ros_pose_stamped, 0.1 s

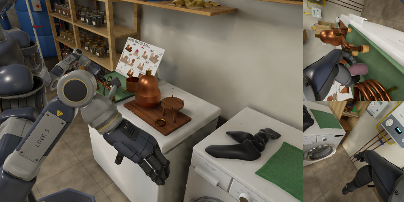R 312 -527 317, 5 1 -100, 71 -70 3, 96, tips 15 -12 123, 21 106 124, 4 106 125, -13 107 122, -28 104 102. L 491 515 49, 61 8 -79, -14 99 -1, 34, tips 15 -21 124, 24 -70 125, 6 -70 125, -10 -40 61, -21 -39 55. Base. Camera 169 -837 712, 40 75 -53, 89 -46 2
right_pose: {position: {x: 0.3117, y: -0.5274, z: 0.3165}, orientation: {x: 0.922, y: 0.386, z: 0.022, w: 0.006}}
right_gripper: {position: 0.0960}
right_thumb: {thumb_x: 0.0150, thumb_y: -0.0120, thumb_z: 0.1231}
right_index: {index_x: 0.0211, index_y: 0.1056, index_z: 0.1242}
right_middle: {middle_x: 0.0040, middle_y: 0.1063, middle_z: 0.1253}
right_ring: {ring_x: -0.0125, ring_y: 0.1067, ring_z: 0.1216}
right_little: {little_x: -0.0281, little_y: 0.1044, little_z: 0.1022}
left_pose: {position: {x: 0.4910, y: 0.5151, z: 0.0493}, orientation: {x: -0.068, y: 0.943, z: 0.020, w: 0.324}}
left_gripper: {position: 0.0342}
left_thumb: {thumb_x: 0.0152, thumb_y: -0.0208, thumb_z: 0.1242}
left_index: {index_x: 0.0242, index_y: -0.0697, index_z: 0.1255}
left_middle: {middle_x: 0.0063, middle_y: -0.0703, middle_z: 0.1248}
left_ring: {ring_x: -0.0096, ring_y: -0.0401, ring_z: 0.0610}
left_little: {little_x: -0.0206, little_y: -0.0394, little_z: 0.0548}
base: {forward: 0.0000, left: 0.0000, turn_left: 0.000}

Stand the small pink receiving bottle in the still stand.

right_pose: {position: {x: 0.3117, y: -0.5272, z: 0.3166}, orientation: {x: 0.922, y: 0.386, z: 0.022, w: 0.006}}
left_pose: {position: {x: 0.4910, y: 0.5151, z: 0.0576}, orientation: {x: -0.068, y: 0.943, z: 0.020, w: 0.324}}
left_gripper: {position: 0.0196}
left_thumb: {thumb_x: 0.0181, thumb_y: -0.0514, thumb_z: 0.1142}
left_index: {index_x: 0.0217, index_y: -0.0518, index_z: 0.1203}
left_middle: {middle_x: 0.0058, middle_y: -0.0553, middle_z: 0.1189}
left_ring: {ring_x: -0.0096, ring_y: -0.0402, ring_z: 0.0590}
left_little: {little_x: -0.0199, little_y: -0.0391, little_z: 0.0542}
base: {forward: 0.0000, left: 0.0001, turn_left: 0.000}
